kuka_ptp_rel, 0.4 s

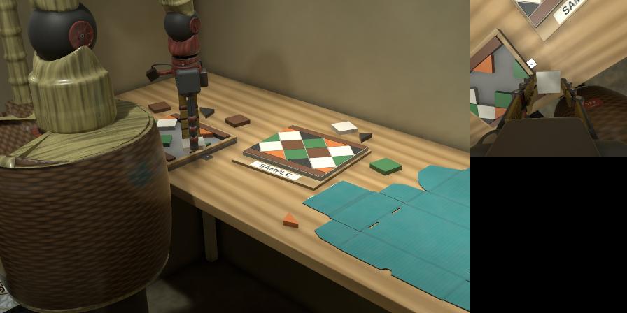R joints -17 -2 49 121 -4 12 42, 327 89 87, 0 -2 -100, -35 -94 2, 54. Torso joints 285. Base. Camera -281 -1201 709, 44 79 -43, 86 -51 -5

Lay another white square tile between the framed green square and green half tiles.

PTP_REL {A1 -11.16, A2 3.95, A3 0.25, A4 -4.40, A5 -0.38, A6 0.01, A7 19.61}
GRIP(45.9)
